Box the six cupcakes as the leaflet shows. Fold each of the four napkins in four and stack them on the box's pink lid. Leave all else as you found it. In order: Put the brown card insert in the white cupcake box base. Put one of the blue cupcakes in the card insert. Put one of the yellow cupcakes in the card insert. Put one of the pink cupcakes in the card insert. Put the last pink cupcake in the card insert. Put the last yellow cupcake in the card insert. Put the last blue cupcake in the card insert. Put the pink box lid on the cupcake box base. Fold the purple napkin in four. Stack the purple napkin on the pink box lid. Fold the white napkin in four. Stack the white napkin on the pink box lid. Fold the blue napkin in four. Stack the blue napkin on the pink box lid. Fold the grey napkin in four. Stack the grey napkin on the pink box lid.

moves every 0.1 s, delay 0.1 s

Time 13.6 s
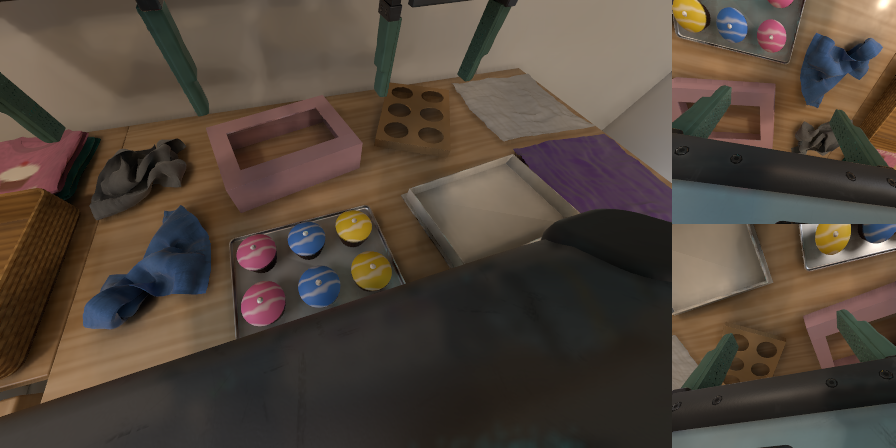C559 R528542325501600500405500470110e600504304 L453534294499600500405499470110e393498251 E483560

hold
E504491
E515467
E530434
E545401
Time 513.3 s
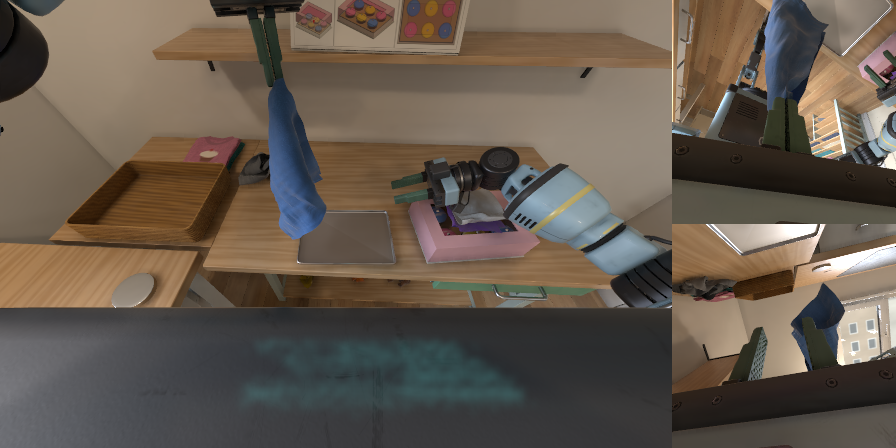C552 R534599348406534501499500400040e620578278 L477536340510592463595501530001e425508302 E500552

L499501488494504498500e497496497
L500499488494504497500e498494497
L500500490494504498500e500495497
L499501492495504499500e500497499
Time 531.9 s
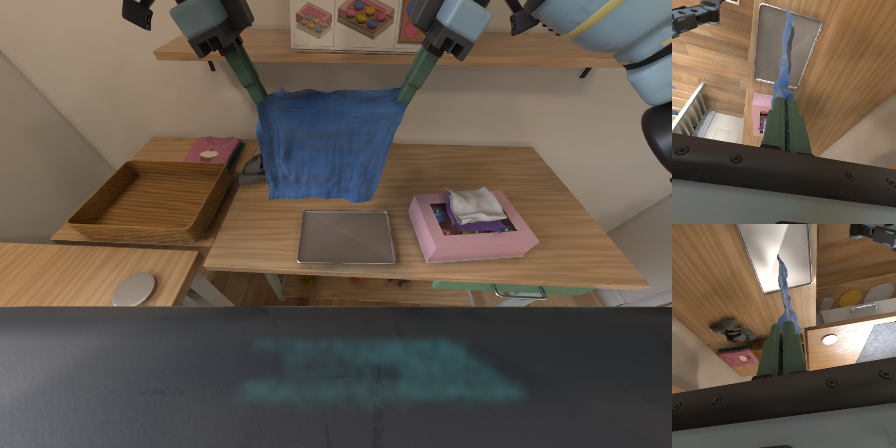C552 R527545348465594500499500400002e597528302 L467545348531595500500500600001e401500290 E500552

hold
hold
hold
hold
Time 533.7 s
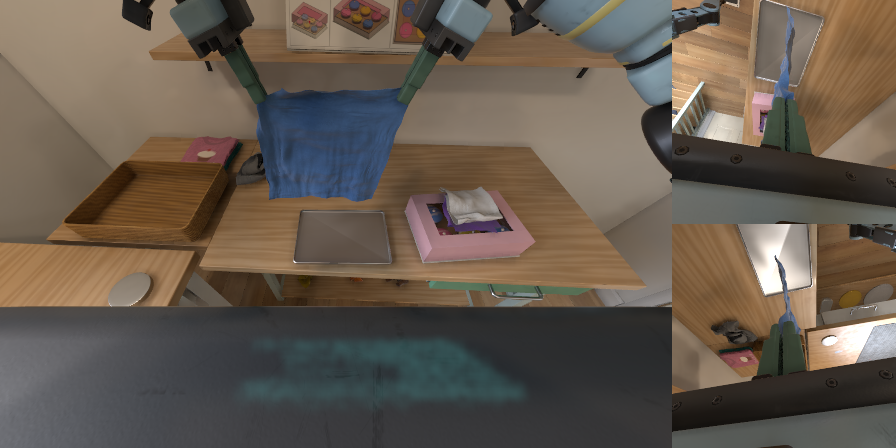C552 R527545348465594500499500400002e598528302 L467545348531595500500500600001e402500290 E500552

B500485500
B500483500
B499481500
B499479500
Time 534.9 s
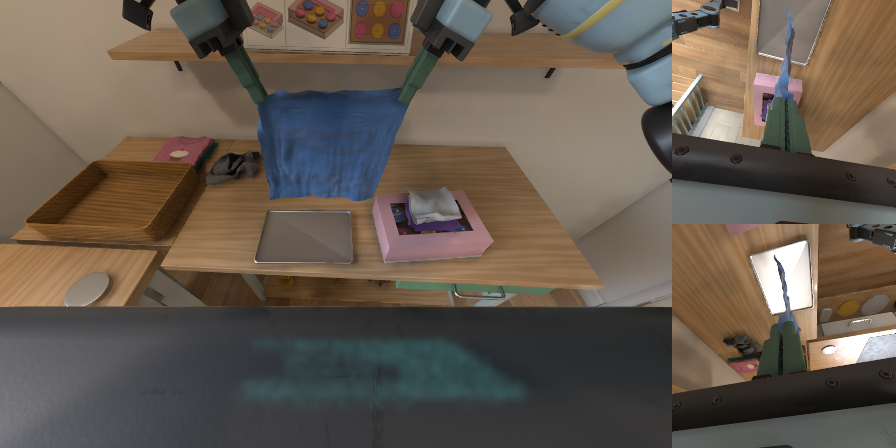C552 R527545348465594500499500400002e599528302 L467545348531595500500500600001e403500290 E500552

B500466500
B500465501
B500465501
B499464500
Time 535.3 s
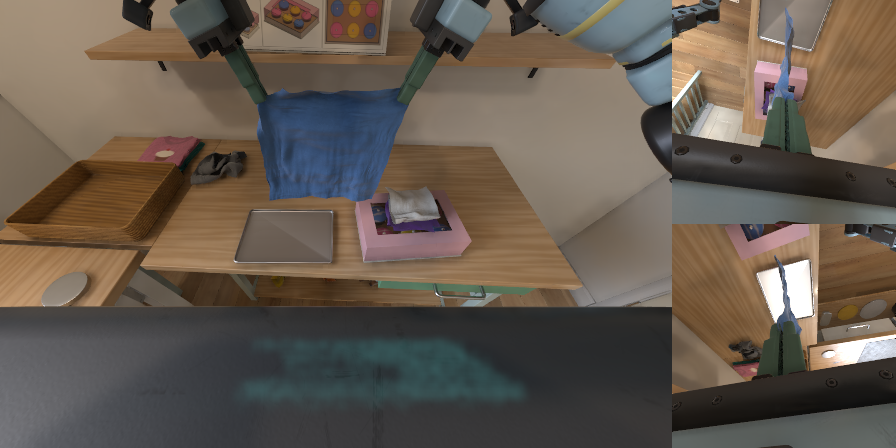C552 R527545348466594500499500400002e599528302 L467545348531595500500500600001e403500290 E500552

B499463500
B499462500
B500461500
B500460500
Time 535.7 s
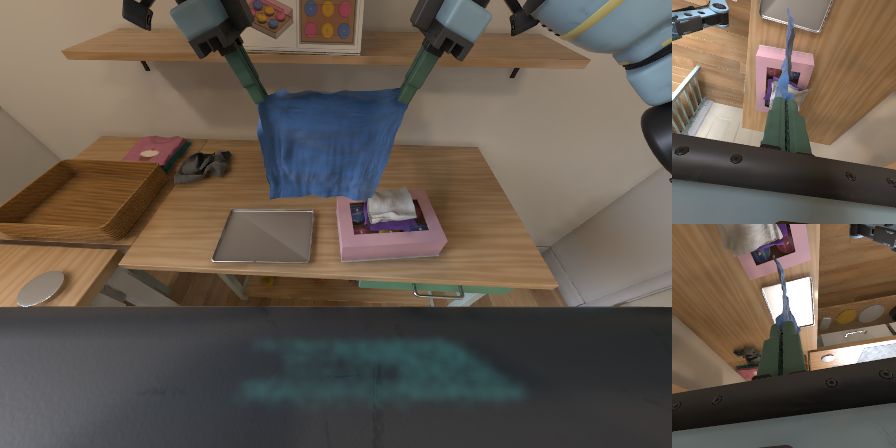C552 R527545348466594500499500400002e599528302 L467545348531595500500500600001e404500290 E500552

B500460500
B499460500
B499460500
B500460500
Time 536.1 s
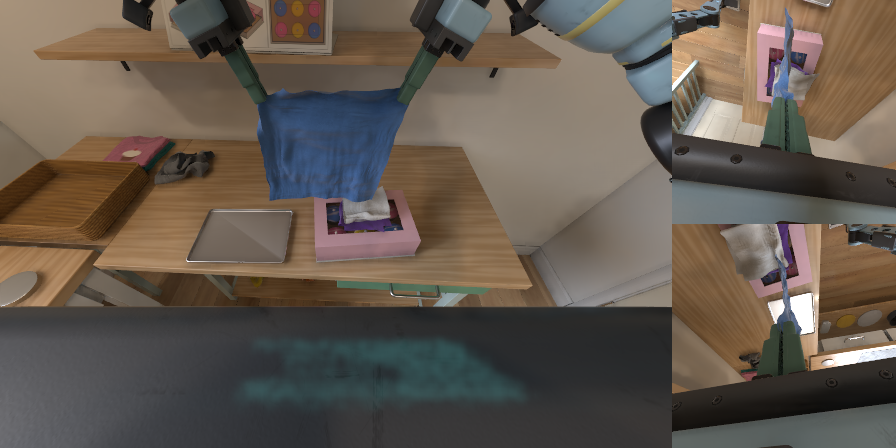C552 R527545348465594500499500400002e599528302 L467545348531595500500500600001e404500289 E500552

B500460500
B499460500
B499460500
B500460500
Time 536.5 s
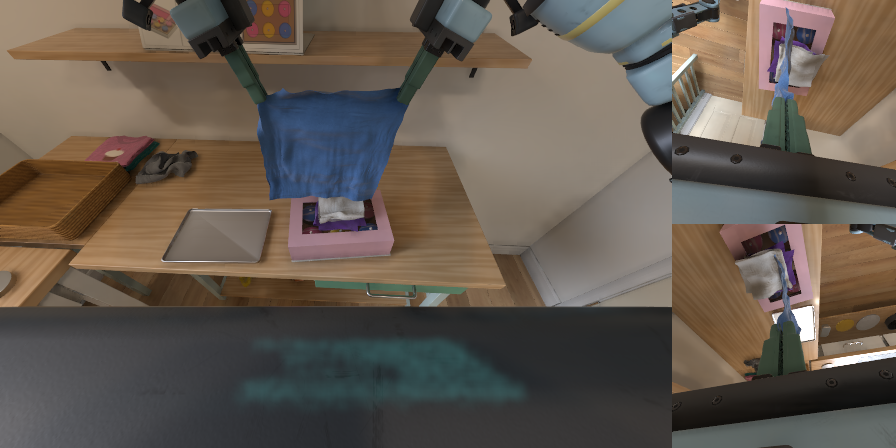C552 R527545348466594500499500400002e599528302 L467545348531595500500500600001e404500289 E500552

B500461500
B500462500
B499462500
B499463500
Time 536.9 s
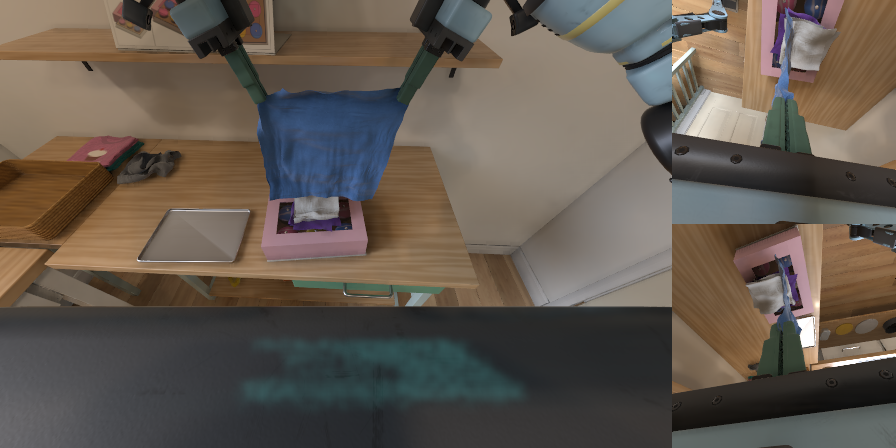C552 R527545348465594500499500400002e599528302 L467545348531595500500500600001e404500289 E500552

B500463500
B500464500
B500465501
B500467501
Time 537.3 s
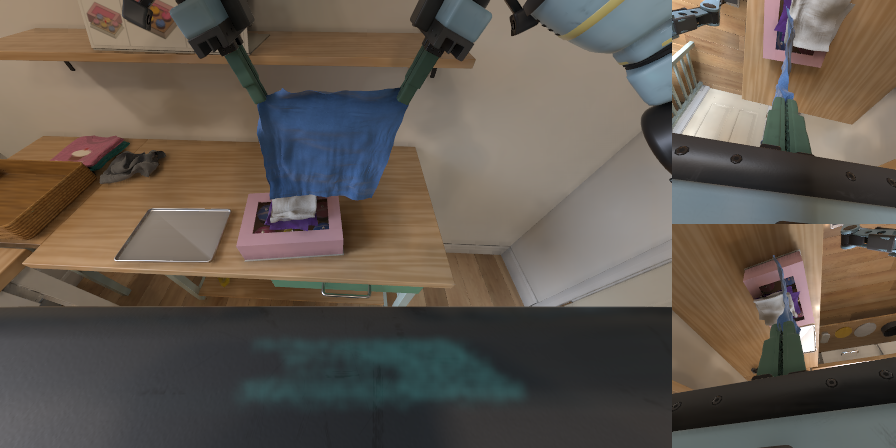C552 R527545348465594500499500400002e599528302 L467545348531595500500500600001e403500290 E500552

B499468500
B499469500
B500470500
B500472500
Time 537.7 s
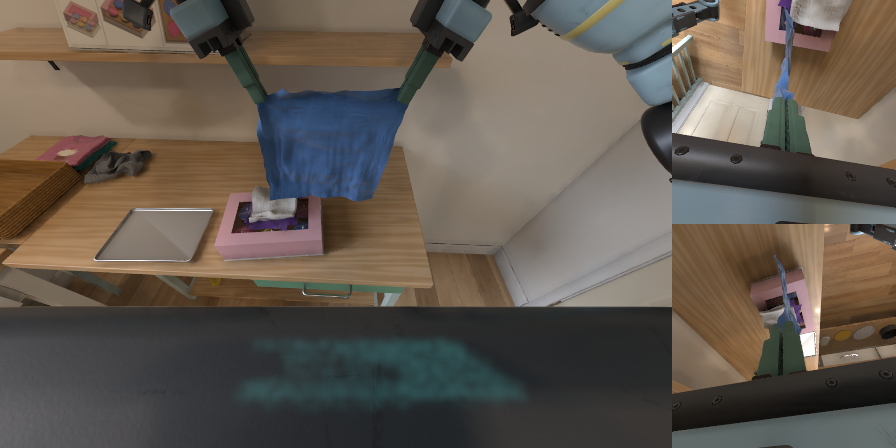C552 R527545348465594500499500400002e599528302 L467545348531595500500500600001e403500290 E500552

B500473500
B500474500
B499476500
B499478500
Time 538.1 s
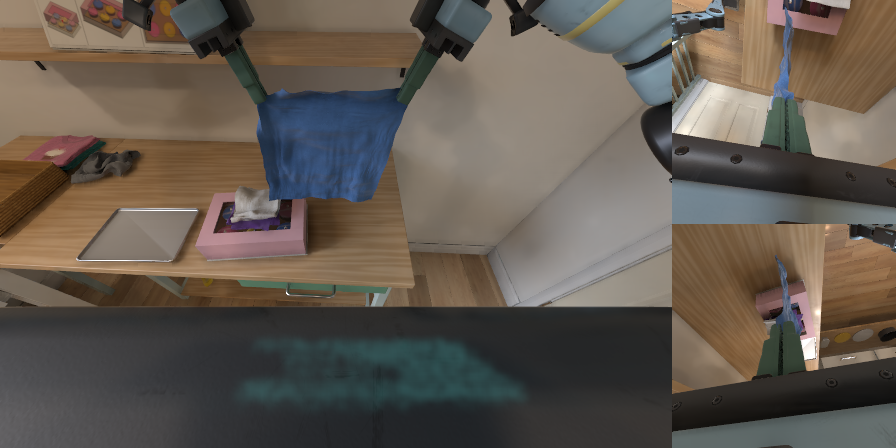C552 R527545348465594500499500400002e598528302 L467545348531595500500500600001e403500289 E500552

B500480500
B500482500
B500483500
B500485500
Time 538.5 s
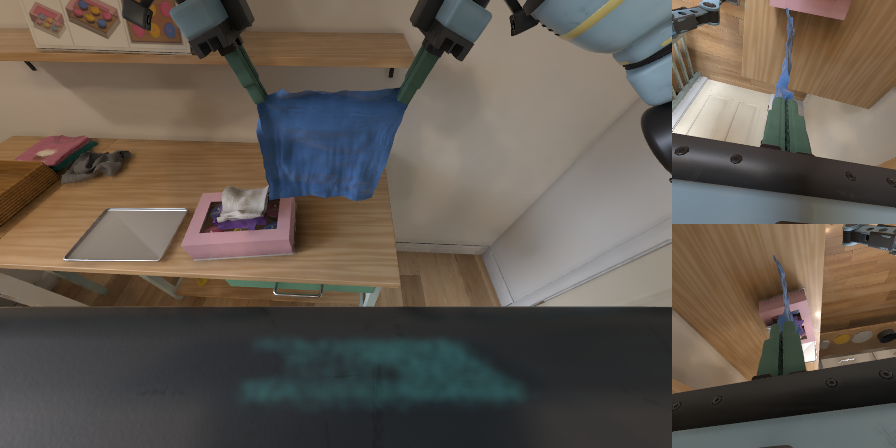C552 R527545348465594500499500400002e598528302 L467545348531595500500500600001e402500290 E500552

B500487500
B500489500
B500491500
B500493500
